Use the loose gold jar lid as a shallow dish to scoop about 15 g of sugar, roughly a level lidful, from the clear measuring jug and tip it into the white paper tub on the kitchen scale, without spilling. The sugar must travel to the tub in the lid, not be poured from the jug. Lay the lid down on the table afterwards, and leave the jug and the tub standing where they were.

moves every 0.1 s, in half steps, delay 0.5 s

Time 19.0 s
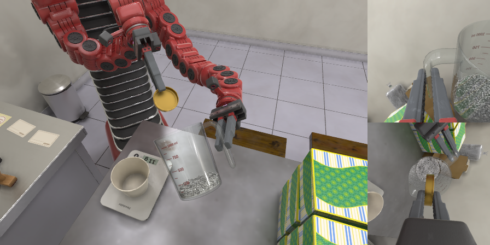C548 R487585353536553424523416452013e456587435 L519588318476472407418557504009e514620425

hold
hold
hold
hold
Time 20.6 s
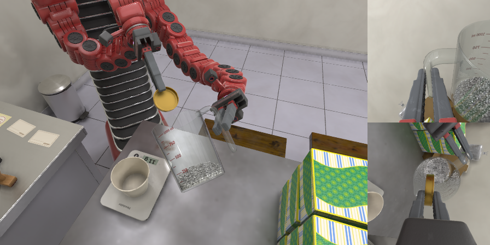C548 R487585353536553424523416452013e456587435 L518581320472464411422562499009e515619425

R521528449
R531540429502500499500
R536548416502500499500
R539554412503500500500
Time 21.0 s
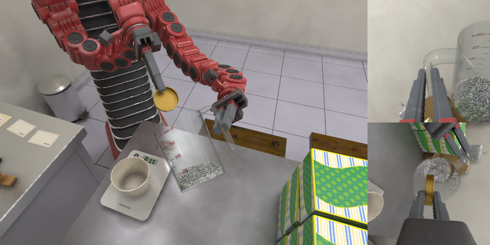C548 R487585353536553424523416452013e456587434 L518581320472464411422562499009e515619425

R536552416
R534548423502498499500
R530544431
R525542438
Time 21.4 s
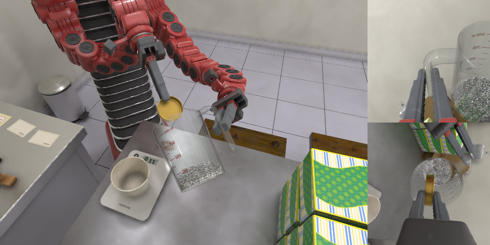C548 R492591343535554424523416451013e454591424 L518581320473464411422562499009e515619425

R522536443
R520532452
R514522461
R511516470
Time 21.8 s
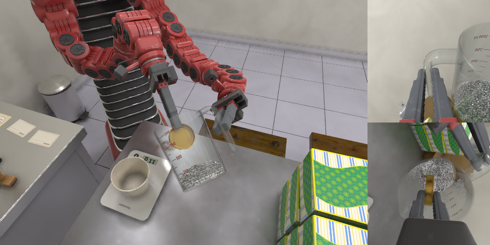C548 R498599329535556424524417450013e451594410 L518581320473464411422562499009e515619425

R506508481497500495500 L493492505496502501500
R502500486491500494500 L490488507490502500500
R498494487483500493500 L487484509482502495500
R497490485476500490500 L484482511477502492500
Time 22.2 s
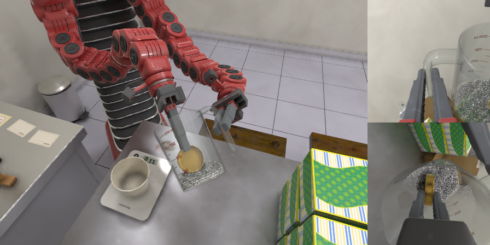C548 R502605321535555424524417450013e448594402 L518581320473464411422563499009e515619425

R496486483472500488500 L484480511473502489500
R497486482471500486500 L483482514472502488500
R496486483468500486500 L483480514472502488500
R497484485470500485500 L485480513472502488500
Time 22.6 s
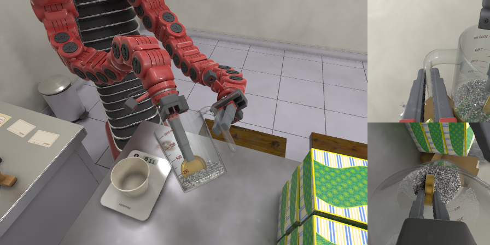C548 R503606318536553423522415452013e448597401 L517580320472461412423564496009e515620424

R496486488474500487500 L485484513476502490500
R498486490479502490500 L489486512481500494500
R497486492483502493500 L492488510488500496500
R499484496485500493500
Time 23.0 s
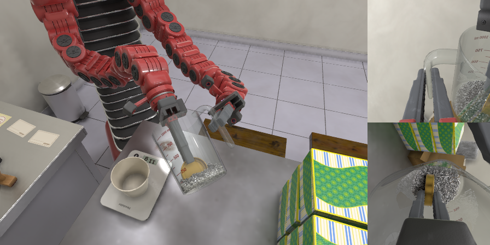C548 R503604315540539417517408465013e448606405 L515579322469451419428568487009e515620422

R499478498483500493500 L495494503497502500500
R500470500481500491500
R498466501479500490500
R497466502479500490500 L498496504
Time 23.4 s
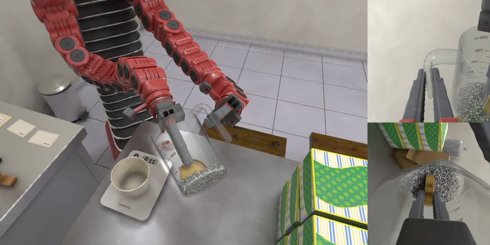C548 R502602313542524412510403478013e447613407 L513577323466442426432569478009e515617420

R494470512483500493500
R491478519
R489488522
R488492521495500503500
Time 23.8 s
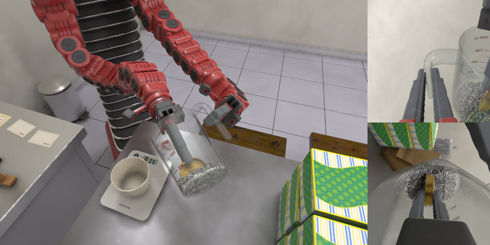C548 R502599313542513410505401488013e447616408 L513576323465441427432569476009e515616419

R490496514483498531500
R495498506470496562500
R497498502457496586500
R497496502453496596500
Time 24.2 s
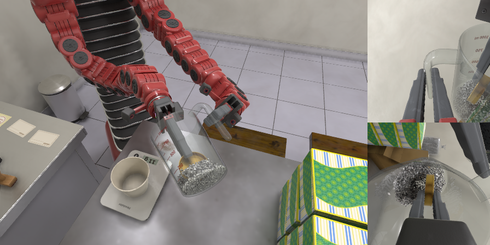C548 R502595314543506410503400495013e447619410 L513577323465442427432569477009e516616419

R498496504451494600500
R498496504454494595500
R498496501466496570500
hold
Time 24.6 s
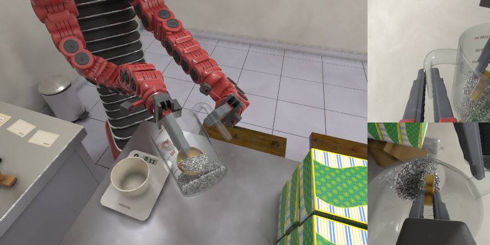C548 R501595316543505410523403505013e447619412 L513576323465442427432570477009e516616419

hold
R497496502500500500500
R497496502514502468500
R498496504530504438500
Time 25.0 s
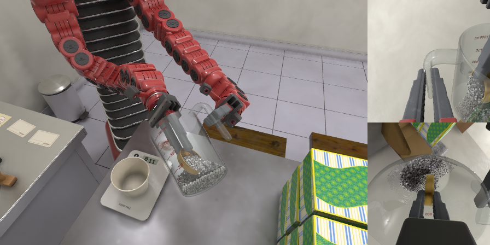C548 R501595316543505410568433529013e447619413 L513577323465442427432570477009e516616419

R500498503541504413500
R500496503546504402500
R496498501547506399500
R496496501546506405500
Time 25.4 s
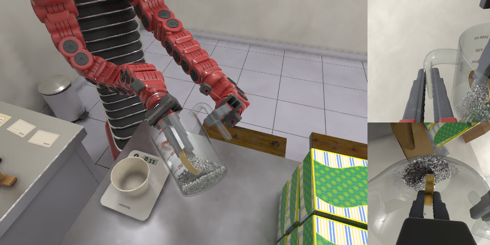C548 R501595316542505410574441532013e447619412 L513577323465442427432570477009e516616419

R497498502534504430500
hold
hold
hold
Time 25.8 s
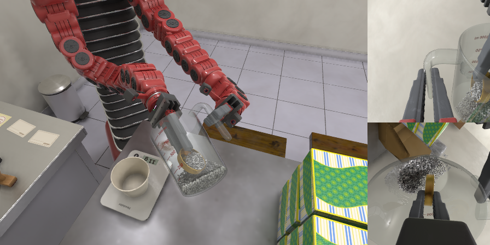C548 R501595316543505410532406511013e447620412 L513577323465442427432570477009e516616419

R498496501
hold
hold
hold
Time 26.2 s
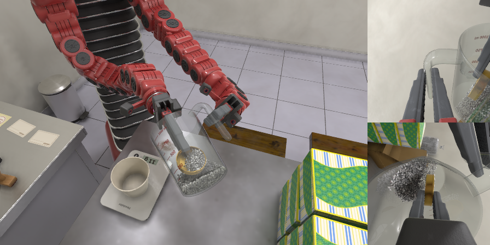C548 R501595316543505410503400496013e447620412 L513577323465442427432570477009e516616419

R494496509499500498500
R490496517
R482496534
R475494552496500498500
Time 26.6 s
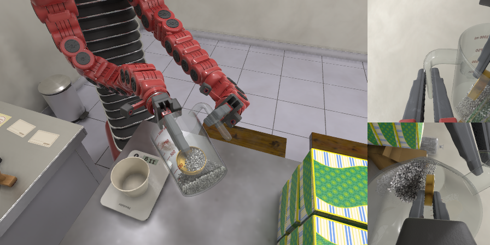C548 R501595316543505410502400496013e447620412 L513577323465442427432570477009e516616419

R467492567493500497500e504520575
R461496581493500497500
R456494587492502496500
R454498591493502497500
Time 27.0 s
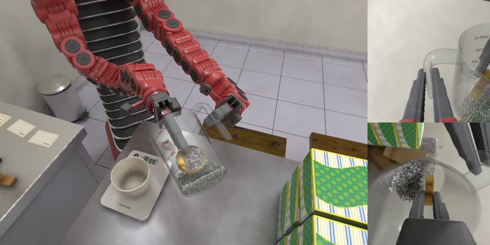C548 R500595319543504410502400496013e448621414 L513577323465442427432570477009e516616419

R454496591493502497500
R453496589493502497500
R455496583495502496500
R463496572495502496500
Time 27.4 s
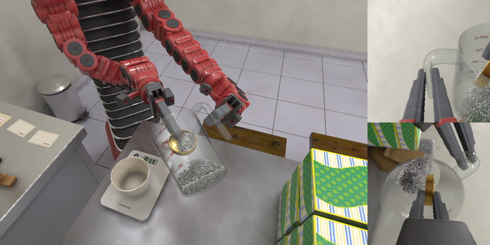C548 R495594331544501410500400499013e448624428 L513576323465442427432570477009e516616419

R470498555
R480496538496502498500 L501496504
R489496522 L515502511506500505500
R494500512 L538508522512500511500
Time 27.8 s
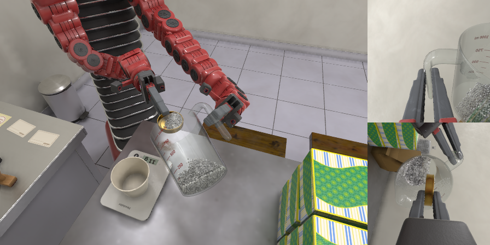C548 R488594345544497410499400503013e447628444 L513576323465442427432570477009e516616419

R491508504500506500500e501500512 L566518539523500518500
R484516499500510500500e501500516 L592522551530500523500
R477530494500518500500e500506522 L608530561536498526500
R467542491500526500500 L615530564537498528500
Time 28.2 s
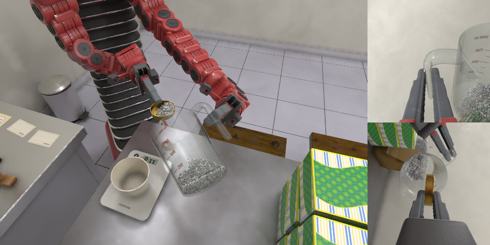C548 R484594352543495410497400505013e446630451 L515577324466443425431569479009e516616420

R459558487503534500500 L607532559534496528500
R451568483502540499500 L589530550529496524500
R448576478500544500500 L558516535520498515500
R444582473500548500500 L530508518
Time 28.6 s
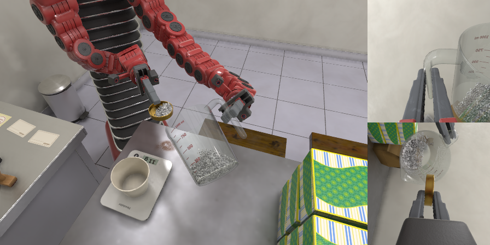C548 R481597352537495407498400505013e446630454 L530582332472454416423564490009e521623429

R439584469500552500500 L510500508503500505500
R441586468500552497500
R444582468500550497500
R449578469500546497500
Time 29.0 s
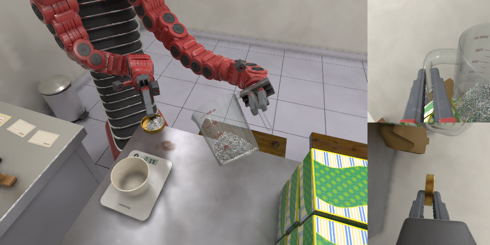C548 R476608349519496402499400504013e445638454 L543587339478464409417556498009e528625439

R457568474502540499500
R467554477502532499500
R476538483502522499500
R483526490502514499500
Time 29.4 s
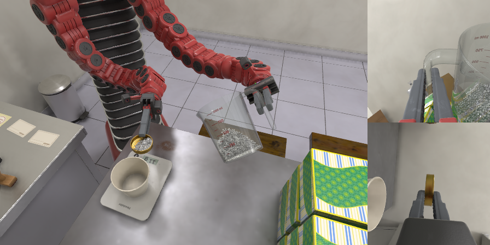C548 R468623344491496400500400504013e444649444 L545587339479466409416554499009e529625439

R489514495502508499500 L496494501
hold
R496498501
hold
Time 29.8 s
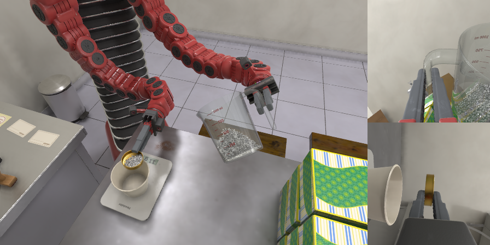C548 R462633340471496404501400504013e446651438 L545587340479466409416554499009e529625440

hold
hold
R498498501497500492500
R498498501495500482500
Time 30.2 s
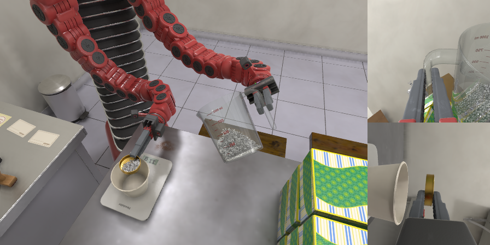C548 R461635339468497405501400503013e447650436 L545587339479466409416554499009e529625439

R498500501491498462500
R498500501488498445500
R498500501485498425500
R498500501480500412500
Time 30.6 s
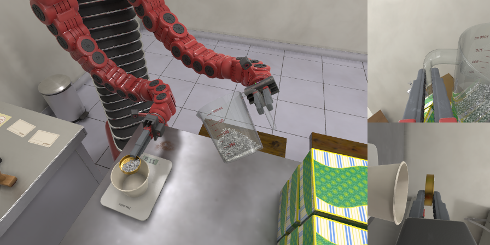C548 R461635339468497405500400504013e447650436 L545587339479466409416554499009e529625439

R498500501480502404500
R497500500477504401500
R498502501479504400500
R498502501477506401500
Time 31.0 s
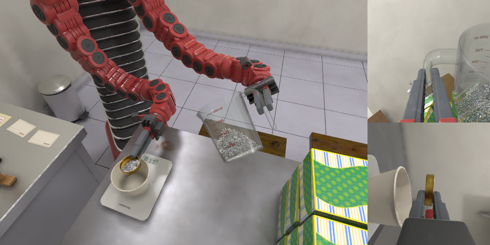C548 R461635339468499405474404510013e447650436 L545587339479466409416554499009e529625439

R498502501477508401500
R498502501477510401500
R498502501477510401500
R497502502477512401500
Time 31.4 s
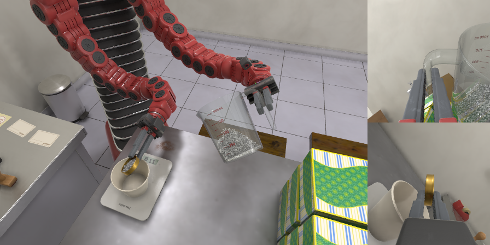C548 R461636339468505405428434521013e448648436 L545587339479466409416554499009e529625439

R496502501478512403500
R496502501478514403500
R496502501478516403500
R498502501478518403500
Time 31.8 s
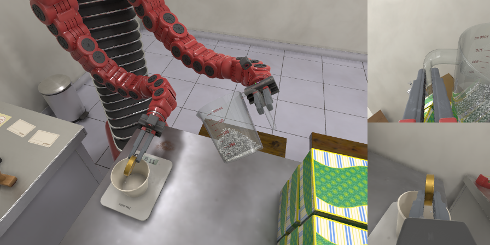C548 R461636339468512406405492531013e449646436 L545587339479466409416554499009e529625439

R498500501482516415500
R498500501486514434500
R496498501491508460500
R496498501495504479500
